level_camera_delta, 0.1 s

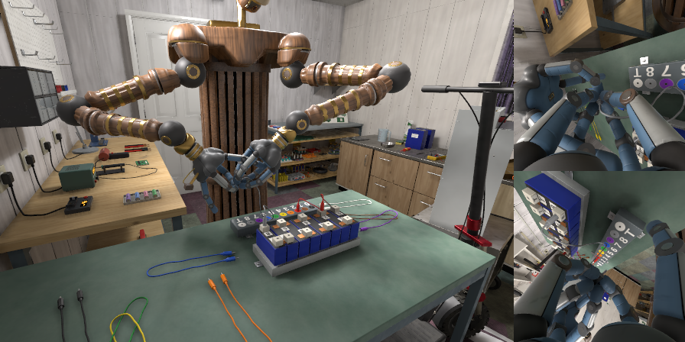R -69 348 817, 69 71 13, -16 -3 99, 6, tips 0 -12 162, 116 0 177, 1 13 162, -116 0 177. L -55 323 821, -69 71 -14, 35 50 79, 10, tips 0 15 180, 14 -1 181, 0 -15 180, -16 0 180. Base. Camera 529, 0 33 94, 100 -1 0

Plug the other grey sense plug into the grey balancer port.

R500499500500500500494t500510492i501500500m499484488r500500500 L500501500500500500490t500489493i483501488m500516489r518500490 B500500500
